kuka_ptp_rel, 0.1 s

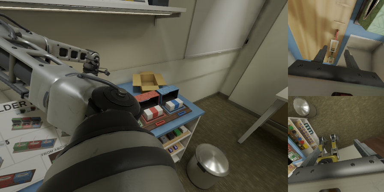R joints 159 43 -122 98 -42 105 -133, 337 -221 429, 0 0 -100, 0 -100 0, 110. L joints 62 146 -94 98 -79 79 -41, -70 620 146, -27 -5 -96, 17 -99 1, 55. Torso joints 366. Base. Head 72 35. Camera 67 84 475, 26 77 -58, 95 -31 0

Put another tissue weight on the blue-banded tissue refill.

R: PTP_REL {A1 0.17, A2 -0.09, A3 0.10, A4 -0.10, A5 0.15, A6 0.18, A7 0.07}
L: PTP_REL {A1 -4.20, A2 0.00, A3 -1.69, A4 -0.66, A5 3.91, A6 -3.83, A7 -2.76}
SET_torso({t1 -1.2})
